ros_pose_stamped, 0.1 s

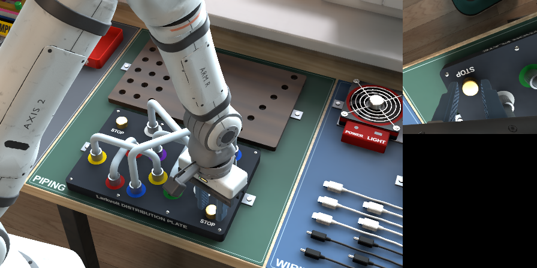R 369 -244 33, 0 0 -100, 39 92 0, 30. Camera -251 -409 939, 64 19 -74, 27 -96 -1
pose: {position: {x: 0.3690, y: -0.2440, z: 0.0325}, orientation: {x: 0.198, y: 0.980, z: 0.001, w: 0.001}}
gripper: {position: 0.0299}

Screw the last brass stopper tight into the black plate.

pose: {position: {x: 0.3687, y: -0.2439, z: 0.0326}, orientation: {x: 0.093, y: 0.996, z: 0.001, w: 0.001}}
